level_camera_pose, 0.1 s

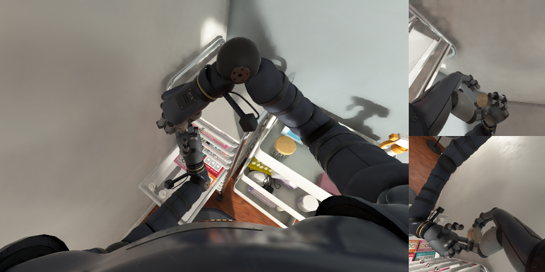R -62 394 252, -16 95 28, -90 -2 -44, 32, tips 15 22 124, 24 69 125, 6 70 125, -10 43 56, -22 42 51. L -64 432 256, 0 -100 0, 33 0 -95, 50, tips 15 -14 124, 24 -79 125, 7 -79 125, -10 -40 66, -21 -39 60. Camera 1422, 0 88 48, 100 0 0
R485598313484595528410498456032t500500500i500500500m500500500r500500500l500500500 L484608314500400500533500405050t500500500i500500500m500500500r500500500l500500500

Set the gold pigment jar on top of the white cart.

R484598313484595528410498456017t501513497i499494499m500493498l501499500 L484604314500400500533500405050m500501500
